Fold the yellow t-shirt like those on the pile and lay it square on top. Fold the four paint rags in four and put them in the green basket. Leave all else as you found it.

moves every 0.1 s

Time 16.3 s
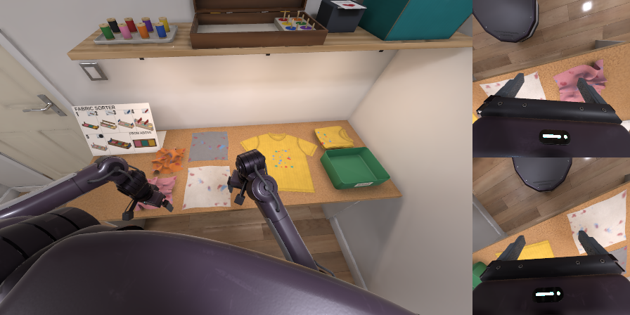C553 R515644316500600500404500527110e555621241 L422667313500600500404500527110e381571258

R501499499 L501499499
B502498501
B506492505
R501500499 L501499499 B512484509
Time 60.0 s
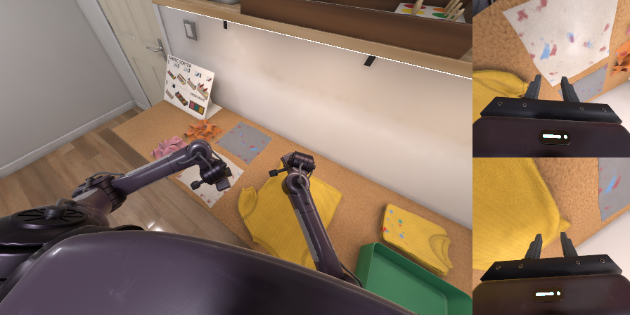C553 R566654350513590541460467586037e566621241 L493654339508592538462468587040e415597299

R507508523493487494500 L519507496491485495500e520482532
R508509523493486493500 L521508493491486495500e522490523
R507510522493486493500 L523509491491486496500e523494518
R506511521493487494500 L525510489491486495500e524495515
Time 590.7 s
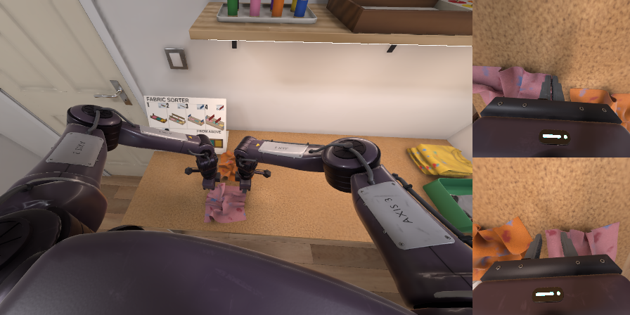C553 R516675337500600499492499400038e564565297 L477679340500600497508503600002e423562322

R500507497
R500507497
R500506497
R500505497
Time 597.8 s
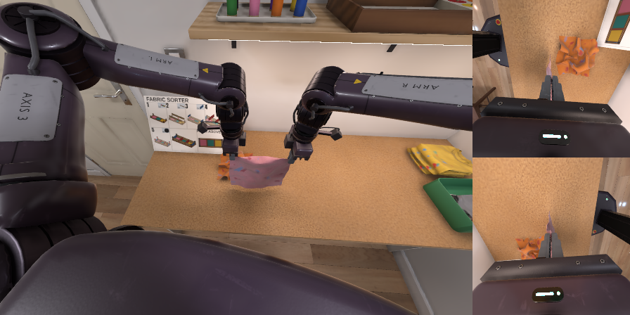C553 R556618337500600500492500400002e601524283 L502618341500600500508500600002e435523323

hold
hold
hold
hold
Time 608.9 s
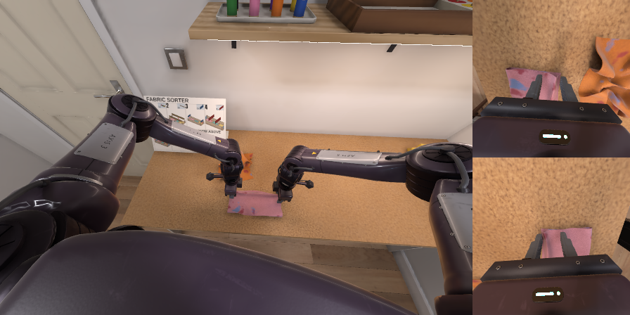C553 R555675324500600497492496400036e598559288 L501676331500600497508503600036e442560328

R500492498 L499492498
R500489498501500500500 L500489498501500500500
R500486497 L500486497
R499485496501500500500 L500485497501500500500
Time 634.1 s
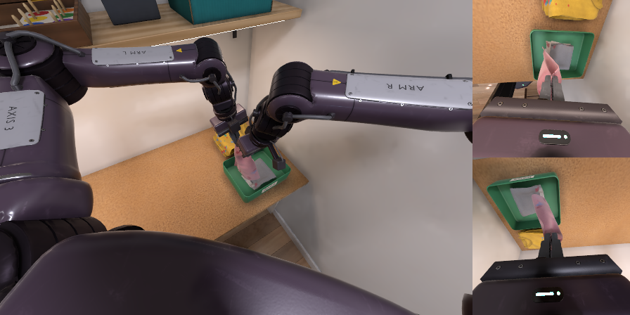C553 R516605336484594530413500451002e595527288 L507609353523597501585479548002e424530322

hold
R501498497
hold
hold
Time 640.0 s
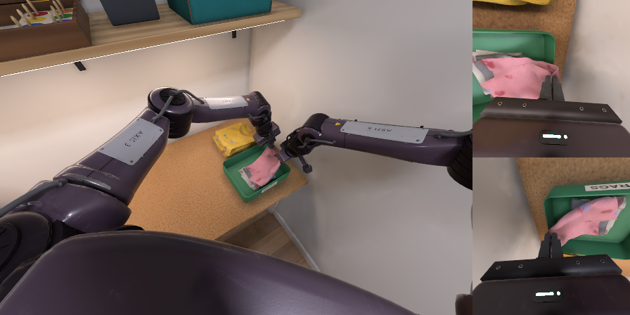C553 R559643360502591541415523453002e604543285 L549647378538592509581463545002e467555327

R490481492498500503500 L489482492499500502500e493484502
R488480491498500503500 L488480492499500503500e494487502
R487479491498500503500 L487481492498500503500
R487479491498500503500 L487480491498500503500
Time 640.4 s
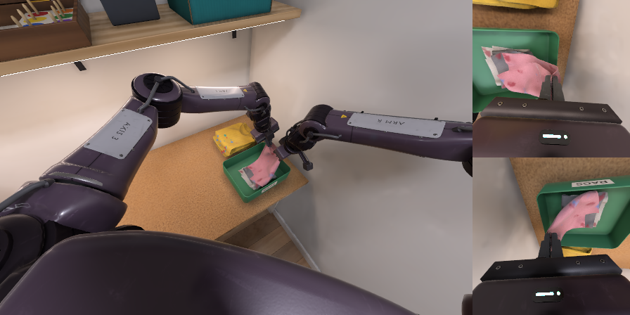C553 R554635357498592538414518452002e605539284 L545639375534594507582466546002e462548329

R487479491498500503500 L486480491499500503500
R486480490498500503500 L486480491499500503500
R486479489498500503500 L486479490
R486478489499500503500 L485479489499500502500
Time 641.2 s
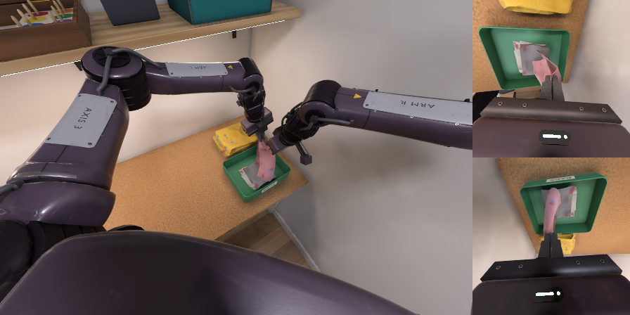C553 R543618350490594534413509452002e605532282 L533622367528596504584473547002e448536328

R483478486498500503500 L482479487499500503500
R484478486498500503500 L483479486
R486478486 L486479486499500502500
R489479485499500501500 L487479485499500502500
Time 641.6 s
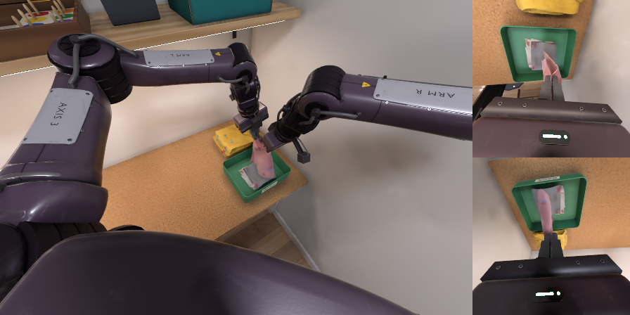C553 R535608343487594532413504451002e604528281 L525612361526597502585476547002e441532327

R491479483499500502500 L489479483
R493479480499500502500 L492480481e492488495
R496481479499500501500e503489493 L495482480499500501500
R497483480499500501500 L496483480
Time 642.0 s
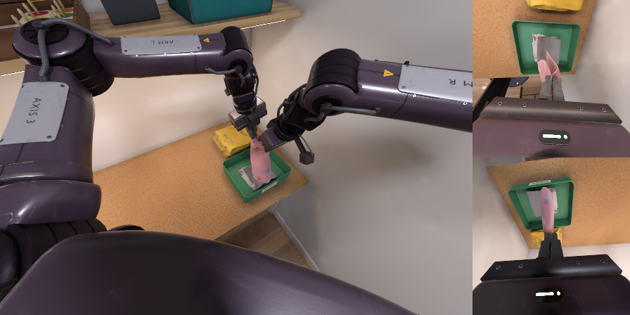C553 R531599336485594531413502451002e606523279 L522603354525597501585478547002e436526325

R498486483499500501500 L497486483500500502500
R499489487 L499490487
R500492491 L500493491
R500495494 L499496494e501494498
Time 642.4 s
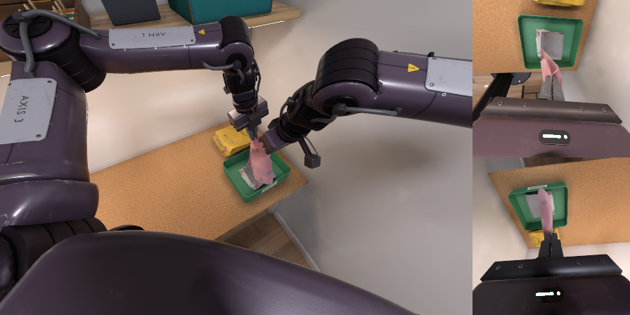C553 R531594331484594530413501451002e607521277 L521598349523597501586479547002e435524324

hold
R500498498500500501500
R500499498
hold
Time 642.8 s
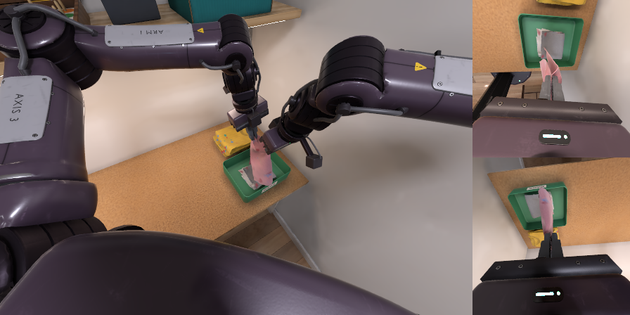C553 R531594330483594530413500451002e608521276 L521598348523597501586479547002e434523323

hold
hold
hold
hold
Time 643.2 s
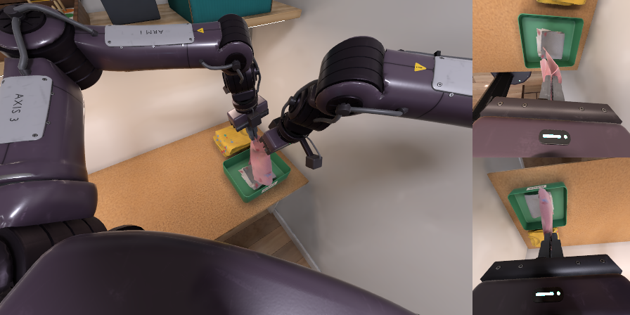C553 R531594330483594530413500451002e608521276 L521598348523597501586479547002e434523323

hold
hold
hold
hold
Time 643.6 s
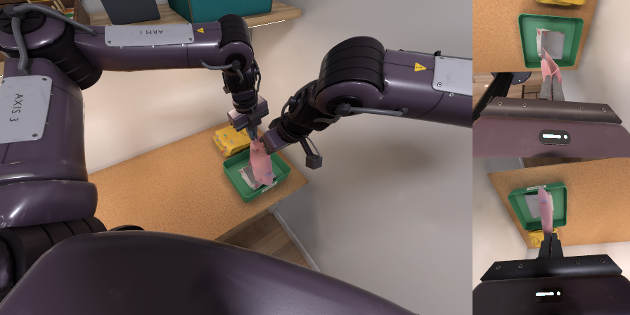C553 R531594330483594530413500451002e608521276 L521598348523597501586479547002e434523323

hold
hold
hold
hold
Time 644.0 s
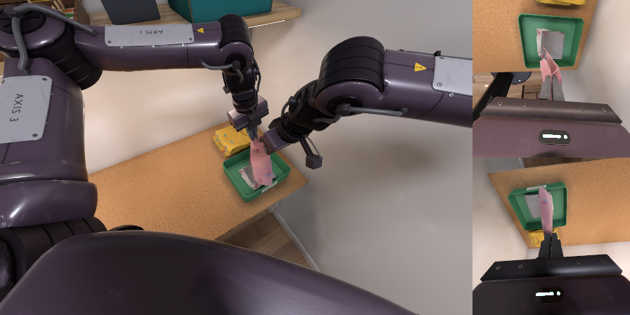C553 R531594330483594530413500451002e608521276 L521598348523597501586479547002e434523323

hold
hold
hold
hold
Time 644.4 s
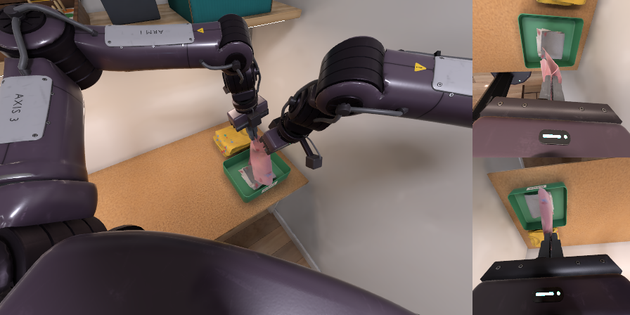C553 R531594330483594530413500451002e608521276 L521598348523597501586479547002e434523323

hold
hold
hold
hold
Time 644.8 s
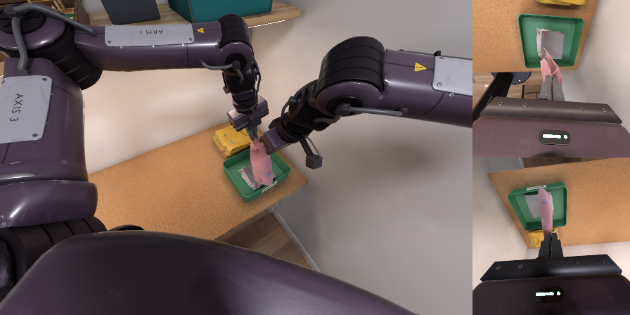C553 R531594330483594530413500451002e608521276 L521598348523597501586479547002e434523323

hold
hold
hold
B500500501
B498503509
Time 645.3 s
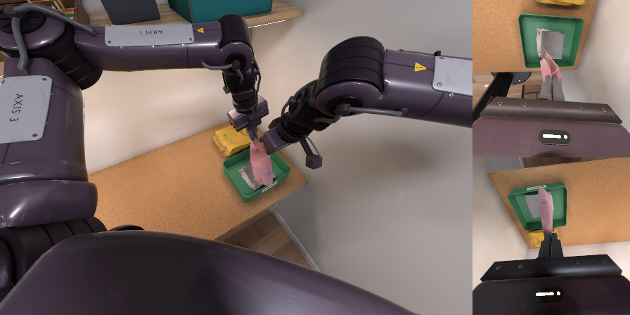C553 R531594330483594530413500451002e608521276 L521598348523597501586479547002e434523323

B495507522
B491512536
B488517549
B485520560
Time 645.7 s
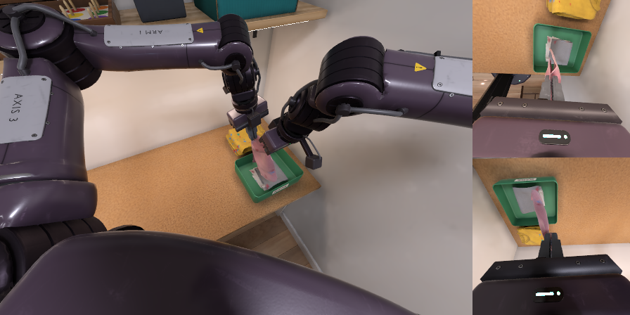C553 R530594330483594530413500452002e606521276 L520598348523597501586479547002e432523323

B483522567
B482523570
B482523570
B483521568
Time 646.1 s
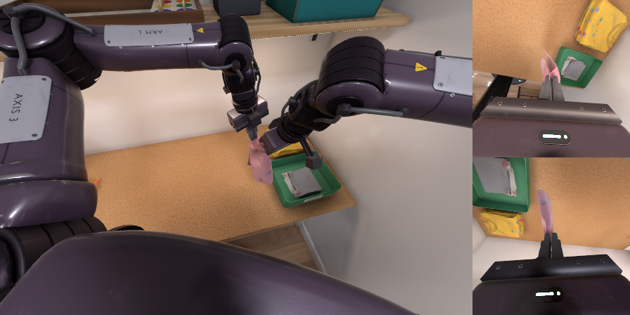C553 R531594330483594530412500452002e608521276 L521598348523597501586479547002e435523323

B484520563
B487517554
B490514543
B493510531
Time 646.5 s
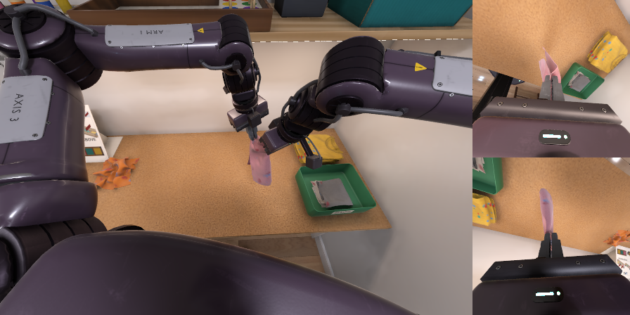C553 R531593330484594530412500452002e609521276 L521598348524597501586479547002e436523323

B496505516
hold
hold
hold
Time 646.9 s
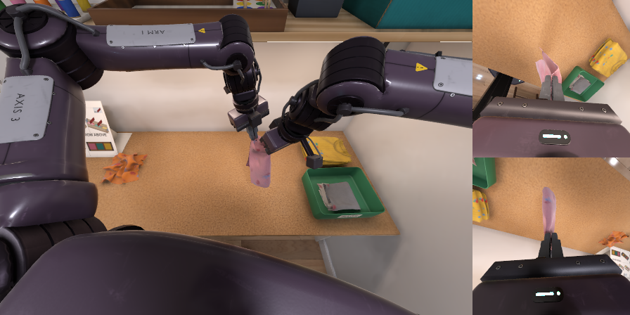C553 R531594330483594530412500452002e609521276 L521598348523597501586479547002e436523323

L499499499
hold
hold
hold
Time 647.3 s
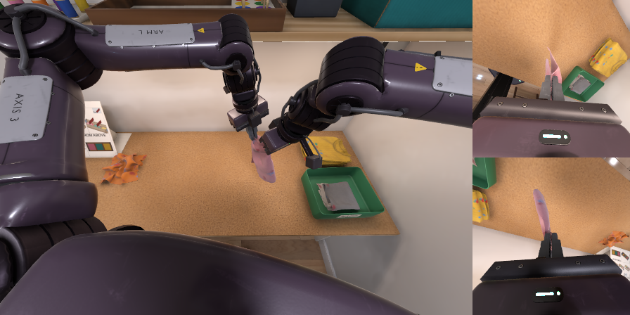C553 R531594330483594530412500452002e608521276 L521598348523597501586479547002e435523323

hold
hold
hold
hold
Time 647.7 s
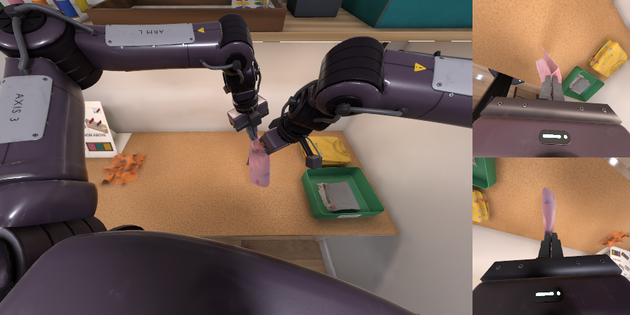C553 R531594330483594530412500452002e608521276 L521598348523597501586479547002e434523323

hold
hold
hold
hold
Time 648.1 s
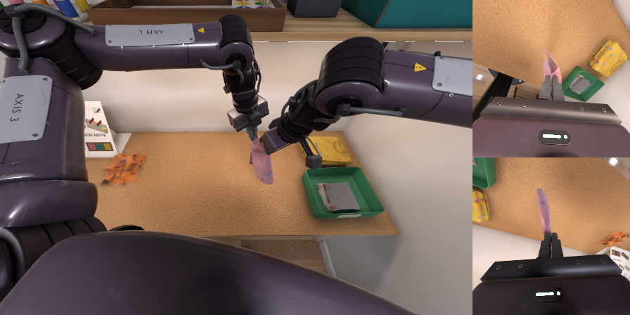C553 R531594330483594530412500452002e608521276 L521598348523597501586479547002e435523323

hold
hold
hold
hold
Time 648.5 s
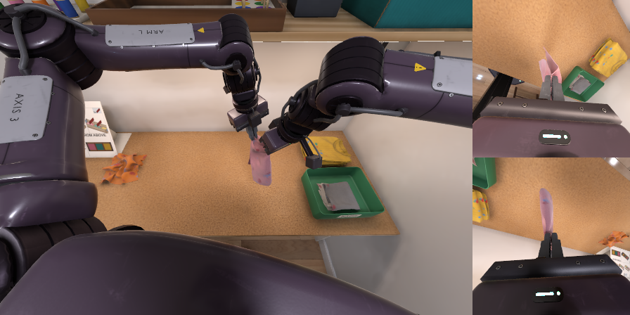C553 R531594330483594530412500452002e608521276 L521598348523597501586479547002e435523323

hold
hold
hold
hold
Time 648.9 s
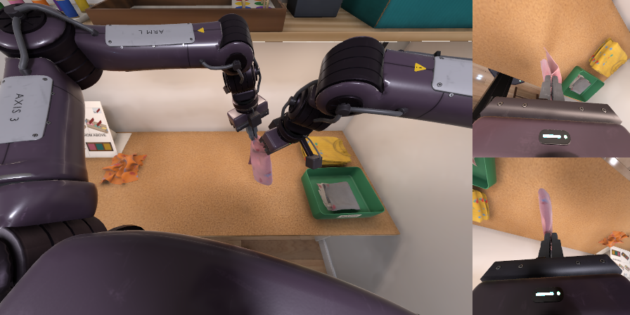C553 R531594330483594530412500452002e608521276 L521598348523597501586479547002e435523323

hold
hold
hold
hold
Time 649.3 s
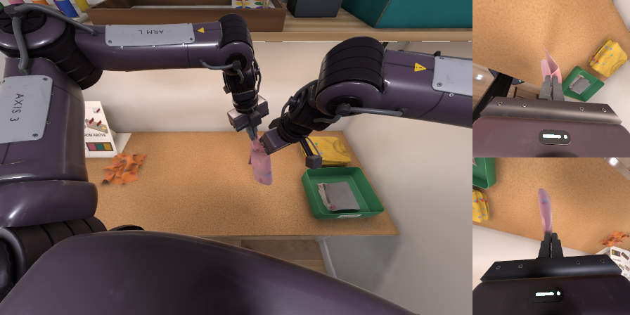C553 R531594330483594530412500452002e608521276 L521598348523597501586479547002e435523323

hold
hold
hold
hold
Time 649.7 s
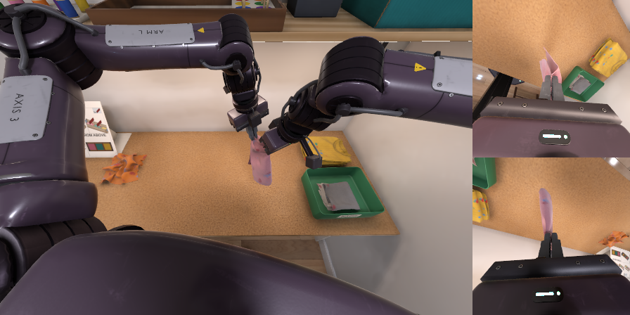C553 R531594330483594530412500452002e608521276 L521598348523597501586479547002e435523323

hold
hold
hold
hold
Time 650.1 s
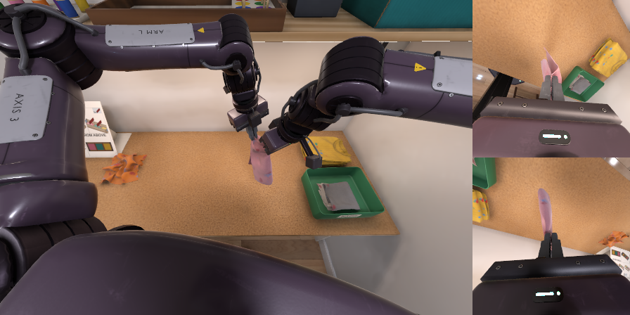C553 R531594330483594530412500452002e608521276 L521598348523597501586479547002e435523323

hold
hold
hold
hold
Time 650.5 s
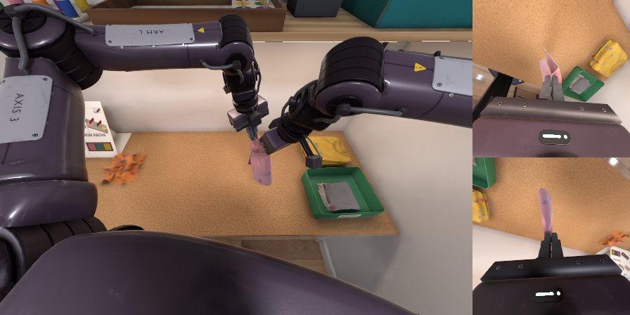C553 R531594330483594530412500452002e608521276 L521598348523597501586479547002e435523323

hold
R503500497500501500500 L503500498500501500500
R507501496 L508501497
R514503494500502499500 L516504495500502501500
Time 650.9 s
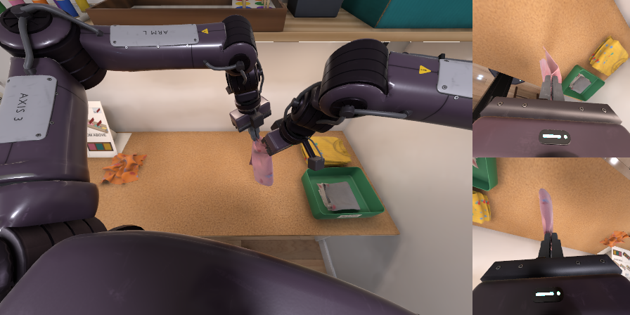C553 R533594329484594531412500453002e609522275 L524598347523597500586479546002e436523324

R521505492500503499500 L523506493499503502500
R527508489500504499500 L530508491499503502500
R531510487500504499500 L535510490499504502500
R532511487500505498500 L537511489499506502500
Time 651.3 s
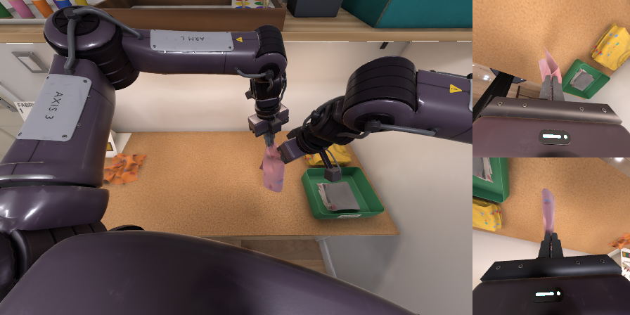C553 R545598325488594532409502459002e616525269 L537602344520598497590483541002e450524326

R531512486499506498500e516506481 L537512489499506503500
R528513487499506498500 L533513490498506503500
R524513489500506498500 L528513490498506502500
R519513490500507498500 L522513492498506502500
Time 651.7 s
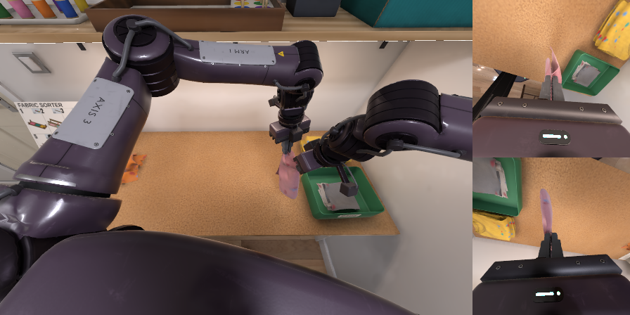C553 R557604320493595532405504468002e622528261 L551608339515599492594488532002e468526325

R514513491500507498500 L517513494499506502500
R509513494500506498500 L511513495499507503500
R504513495499506498500 L505513497498506503500
R499513496499505498500 L500513498498504501500
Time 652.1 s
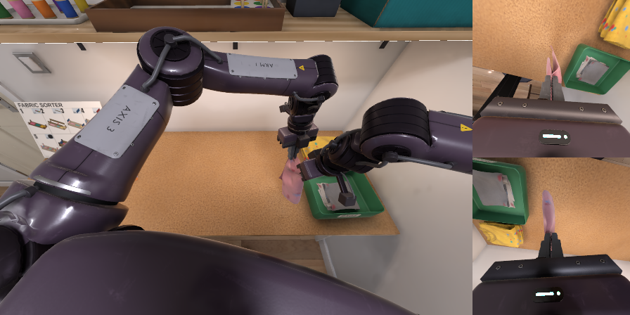C553 R561610318498595532403506476002e624531260 L556614338510599488597493524002e479529322

R495513498500503499500 L495514499500503500500e506503499
R491513499500503500500 L491514499500503501500e500504501
R487513498 L489513499500503501500e497508503
R485513498499502500500 L487514499500503500500e494507504
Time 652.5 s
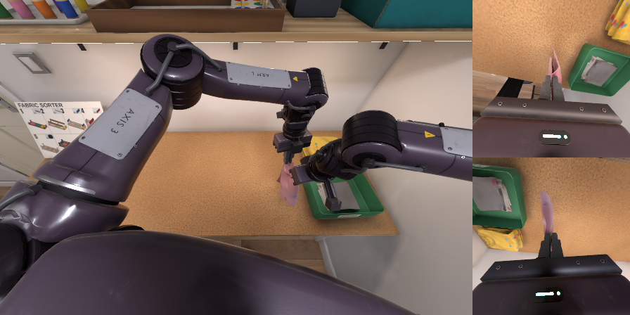C553 R557617318500595531402506480002e621533265 L553621338509599487598494519002e478532323

R483514498499503501500 L485514499500502500500
R481514498499503501500 L483514499499502501500
R481514498500502500500 L483515499499503501500
R482514498500502500500e485504518 L484515499
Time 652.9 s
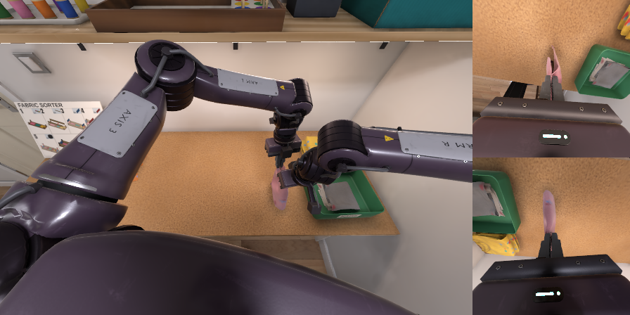C553 R550624317500595530401505484002e616536273 L546628337507599485599495515002e474534325

R482515498499503500500 L484515499500502500500
R482515498499502500500 L483515499499502500500
R482516498499501500500 L482516499499502500500
R481517498499501500500 L481517499
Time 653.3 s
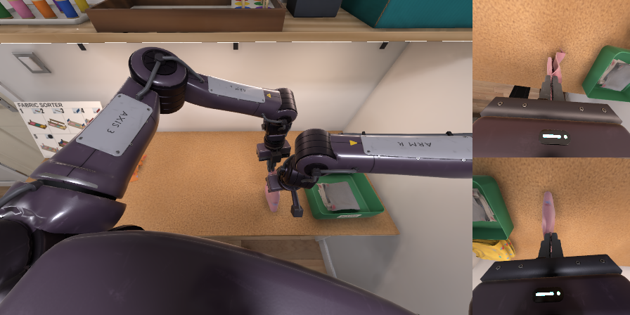C553 R542632317501596529401505487002e609539281 L539635337507598484599495513002e469537327

R480518499499502500500 L480517499500501500500
R479518498499502500500 L480518499499502500500
R479517498 L481517499
R479517498499501500500e478509514 L480517499499501500500
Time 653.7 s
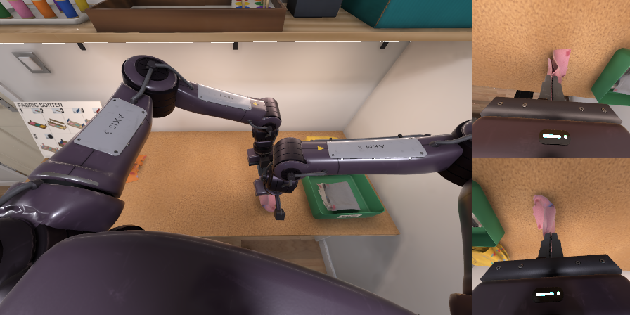C553 R533640317502596527401505489002e600544288 L531643337507598482599495511002e463541328

R479518498499502500500e477510513 L479517499499502500500
R480518498499502500500 L480517498
R480517499 L480517499499501500500
R480518498499501500500 L481517499499502500500
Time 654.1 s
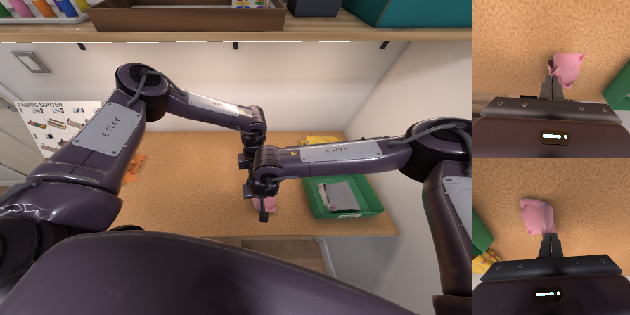C553 R524648317503597526401505491002e590550293 L522651337507598480599495509002e457545329

R481517498499502500500 L482516499
R481517498 L483516499500501500500
R481517499500501500500 L484515499
R482516499500501500500 L484514499500501500500
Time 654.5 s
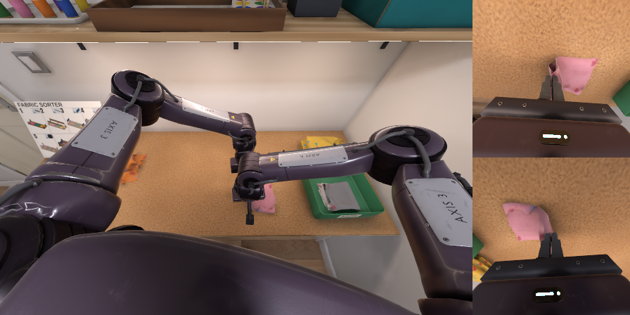C553 R516656317503597525400505493002e581556296 L515659337507598480600495507002e452548329

R483515499500501500500 L484514499500502500500e496504500
R483516498500501500500 L485514499
R483516498500501500500 L485514499
R482516498500501501500 L485514498500501500500
